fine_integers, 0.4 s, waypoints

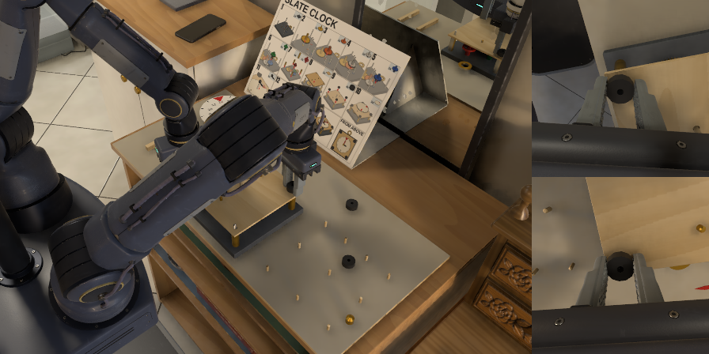R 507 -199 96, 0 0 -100, 7 100 0, 25. L 345 -40 97, 0 -1 -100, 96 -28 0, 26. Base. Camera -46 -748 914, 46 53 -71, 76 -65 1
50652,-19897,9647,1023,31380,-8,2519,34498,-4035,9711,25042,18860,-63,2634,0,0,0

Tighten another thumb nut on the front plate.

50604,-19964,9565,10922,29441,8,0,34510,-4038,9654,29542,10674,45,0,11,24,1
